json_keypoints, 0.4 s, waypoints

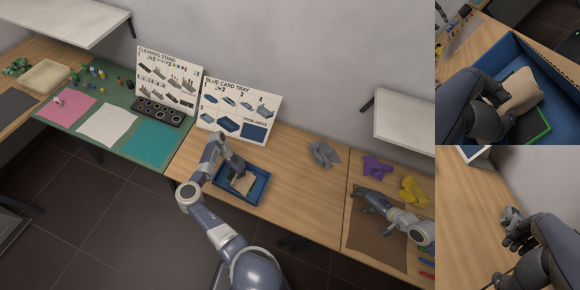R 517 -185 145, 16 13 -98, 76 61 21, 40, tips 15 20 124, 21 74 125, 4 74 125, -12 75 122, -27 76 109. L 471 350 43, -4 -13 -99, 22 97 -13, 0, tips 16 -44 122, 21 -59 125, 4 -58 125, -13 -54 122, -28 -57 109. Base. Camera 61 334 1004, 48 15 -86, 37 -93 5
{"right": {"points": [497.1, -199.9, 262.4, 493.8, -203.2, 138.8, 539.5, -166.6, 151.1], "thumb": [14.8, 19.5, 124.3], "index": [20.7, 74.4, 125.2], "middle": [3.9, 74.4, 125.4], "ring": [-12.4, 74.6, 121.9], "little": [-27.2, 76.3, 109.2]}, "left": {"points": [475.8, 365.5, 162.2, 473.5, 359.9, 41.9, 469.2, 340.6, 44.6], "thumb": [16.2, -43.9, 121.5], "index": [20.9, -59.1, 125.0], "middle": [4.2, -57.7, 124.6], "ring": [-12.5, -53.9, 121.8], "little": [-28.0, -56.6, 109.5]}, "base": [0.0, 0.0, 0.000]}

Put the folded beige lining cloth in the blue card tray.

{"right": {"points": [497.1, -200.1, 262.6, 493.8, -203.2, 139.0, 539.6, -166.6, 151.4], "thumb": [15.0, 20.1, 124.4], "middle": [4.0, 74.5, 125.4], "ring": [-12.4, 73.9, 121.8], "little": [-27.2, 76.4, 109.2]}, "left": {"points": [475.8, 367.6, 159.6, 473.5, 362.3, 39.3, 469.0, 342.5, 42.0], "thumb": [17.1, -54.1, 117.4], "index": [20.4, -50.0, 121.9], "middle": [4.4, -53.5, 122.8], "ring": [-12.5, -53.8, 121.8]}, "base": [0.0, 0.2, 0.000]}
